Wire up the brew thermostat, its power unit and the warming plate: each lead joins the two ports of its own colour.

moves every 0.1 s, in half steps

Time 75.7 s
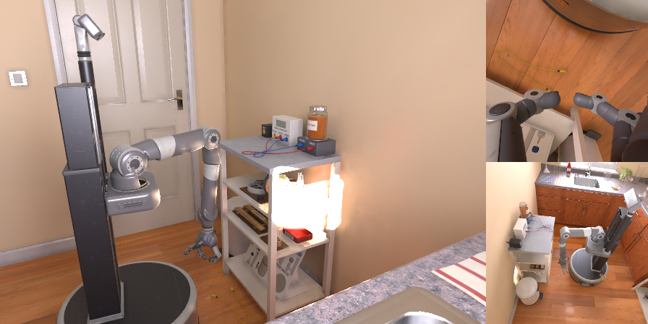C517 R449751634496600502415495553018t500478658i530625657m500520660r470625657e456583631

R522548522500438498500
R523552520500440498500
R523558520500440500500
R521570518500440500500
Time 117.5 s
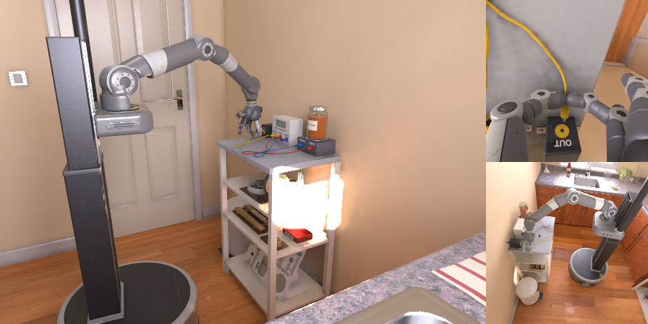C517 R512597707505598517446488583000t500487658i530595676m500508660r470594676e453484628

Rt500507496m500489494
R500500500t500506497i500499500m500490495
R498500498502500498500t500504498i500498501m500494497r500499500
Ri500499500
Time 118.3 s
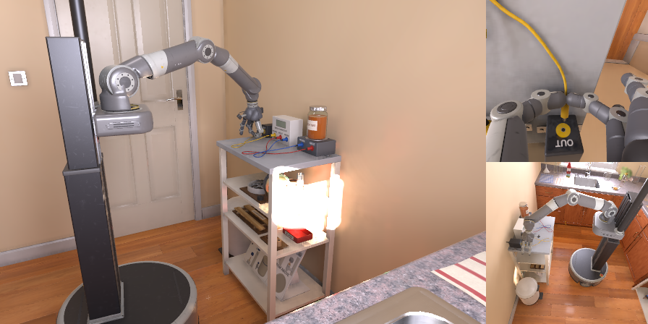C517 R514599708506598518448488584000t500487658i530595676m500508660r470594676e453485628

R513498506
R517496509
R517498507
R515496507
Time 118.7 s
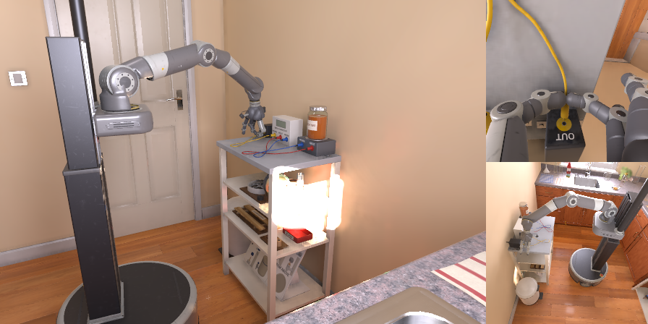C517 R517598710506598518448488584000t500487658i530595676m500508660r470594677e454489629

R511498506
R507498505
R508498503
R508494503500500498500m500493496
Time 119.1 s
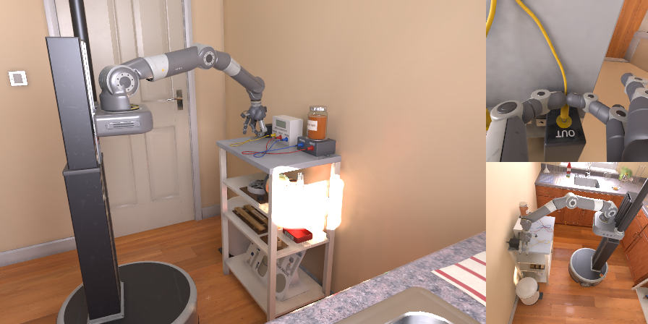C517 R519598711506598518448488584000t500487658i530595676m500508660r470594677e454492630

R506490503503498494500t500506497m500492495
R504484503503496492500m500491494
R504482503503496492500t500508496m500489494
R504482503505496493500t500508495m500488493
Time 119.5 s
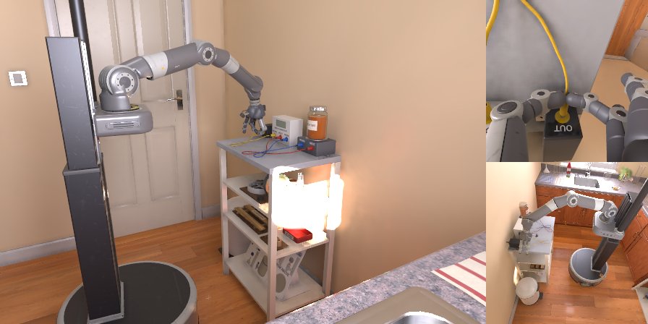C517 R518596711510597520445488583000t500487659i530595676m500508660r470594677e453488629

R504480503506496491500t500510494m500487492
R508482503505496493500
R513488506503498494500m500486492
R517492509
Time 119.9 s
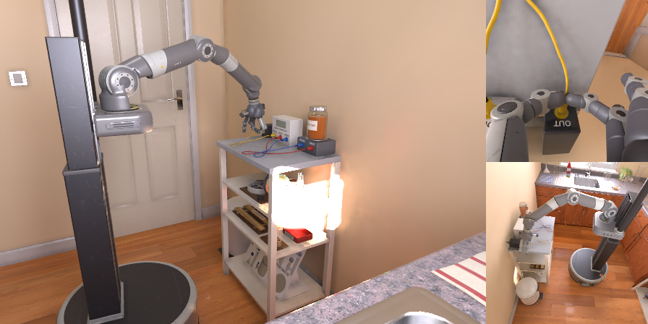C517 R519595711513597523444488582000t500486659i530595676m500508660r470594677e453484628

R521490510503500494500
R525488511
R528486511
R522490512503498494500
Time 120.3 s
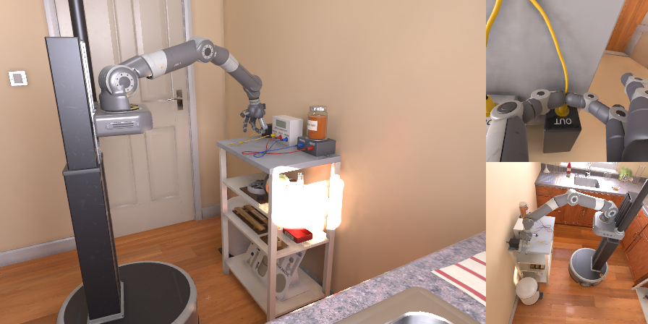C517 R520594711513596523444488582000t500486659i530595676m500508660r470594677e453485628

hold
hold
R517490509502498498500
R511492506500498498500
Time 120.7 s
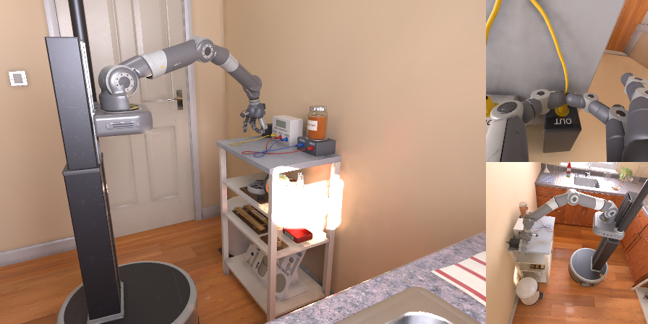C517 R520594711513596524444488582000t500486659i530595676m500508660r470594677e453484628

R504494503500498498500
R500494500500498500500
R500494500
hold
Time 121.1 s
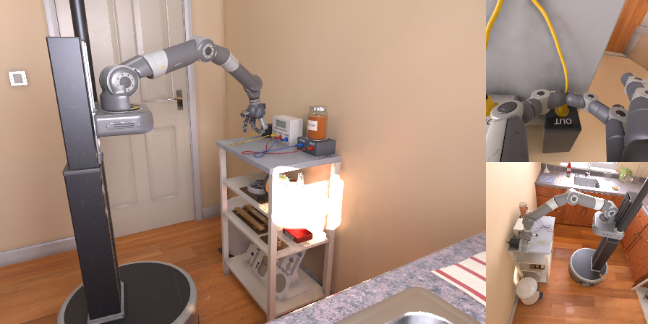C517 R520594711513596523443488581000t500486660i530595676m500508660r470594677e453484628

R500496500
hold
R500498500500500500500
hold
hold
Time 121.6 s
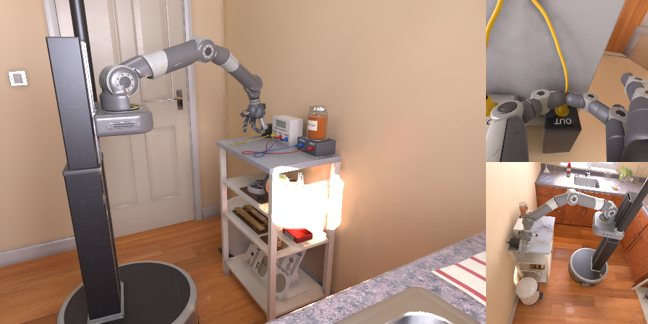C517 R520594711512597523443488582000t500486660i530595676m500508660r470594677e453484628

hold
Rt500511493
Rt500508494i500506497m500490493r500506497
Rt500502496i500517491m500500497r500517491
Rt500496498i500517490m500508499r500521488
Rt500495498i500518488m500509500r500518488
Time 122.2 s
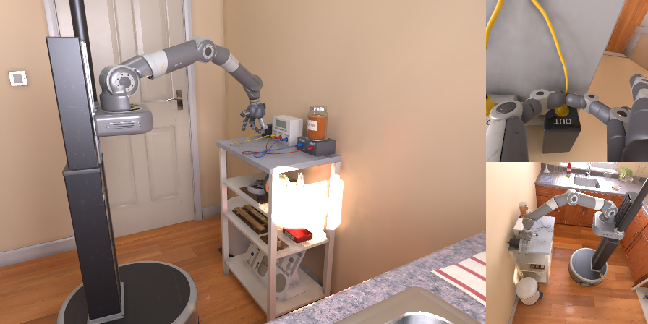C517 R520594711512596523443488581001t500485658i530608669m500509658r470610669e453484628

Rt500495499i500515489m500509502r500512491
Ri500512491m500504501r500509492
R500502498t500499500r500506494
R498500498t500498500m500502500r500503497
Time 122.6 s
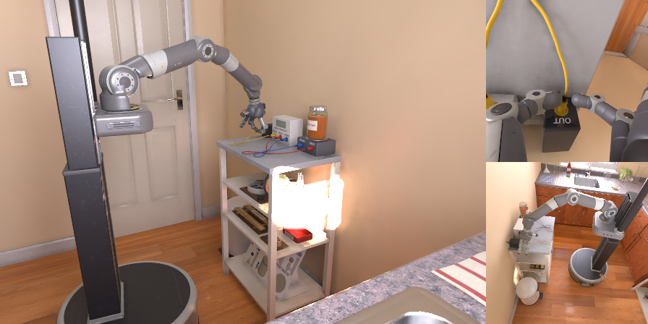C517 R519594712513596523443488581013t500481657i530624658m500517660r470621660e453484628

R491482494t500490501m500510500r500505496
R481460491t500482502m500518501
R465440481496502499500
R448432474494506501500m500509501r500501499
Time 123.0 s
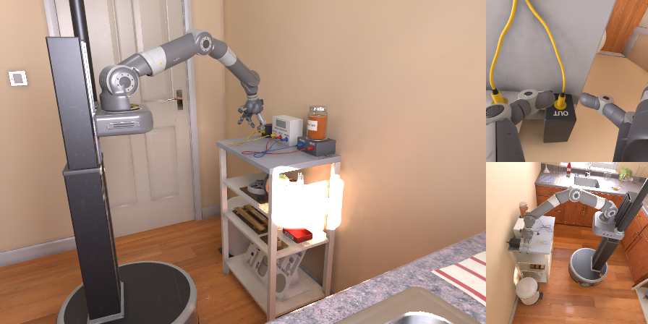C517 R515586709513597522444489582042t500467659i530623658m500532661r470625657e450475626

R438428470491508503500
R433430467489508504500
R433432467489508506500
R433436467489510506500
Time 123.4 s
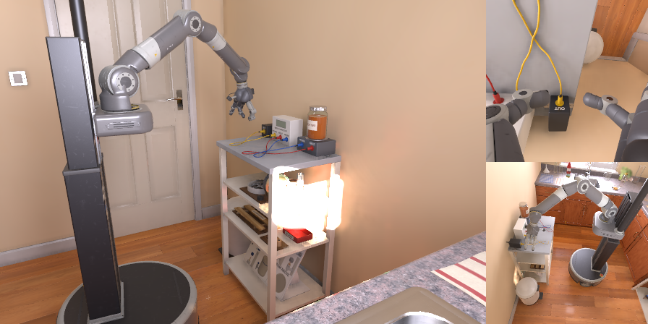C517 R501571702513598516449493586049t500462659i530623658m500535661r470625657e440457622

R442446471489508504500
R455456478491506504500
R474474487493504503500
hold
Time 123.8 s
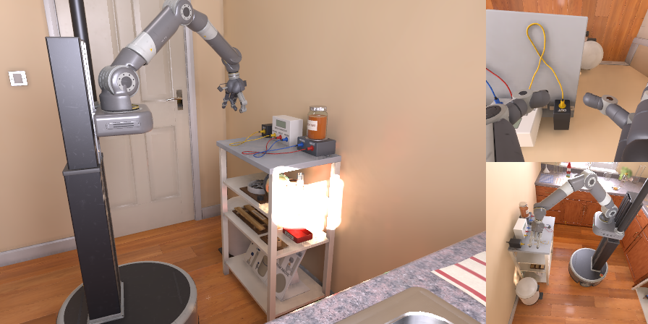C517 R492562697511599510453497588049t500462659i530623658m500535661r470625657e432448619

hold
hold
hold
hold
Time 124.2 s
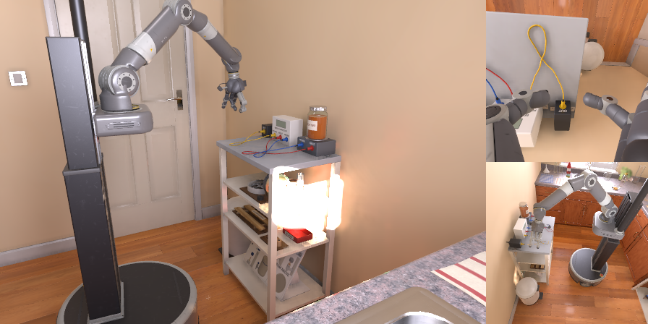C517 R492562697511599509453497588049t500462659i530623658m500535661r470625657e432448619

hold
hold
hold
hold
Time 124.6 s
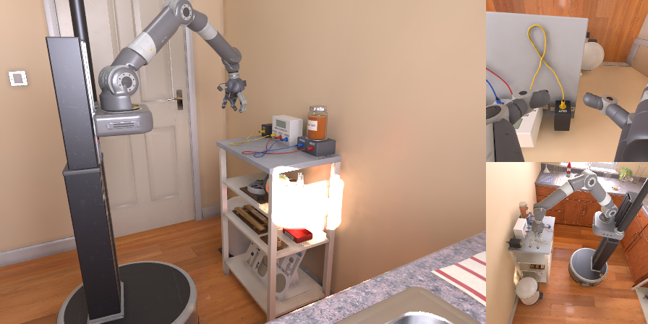C517 R492562697511599509453497588049t500462659i530623658m500535661r470625657e432448619

hold
hold
hold
hold
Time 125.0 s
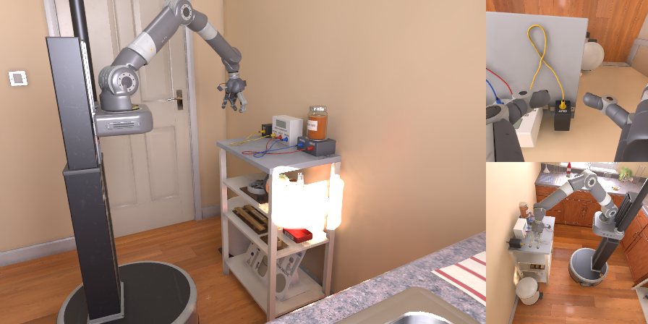C517 R492562697511599509453497588049t500462659i530623658m500535661r470625657e432448619

done
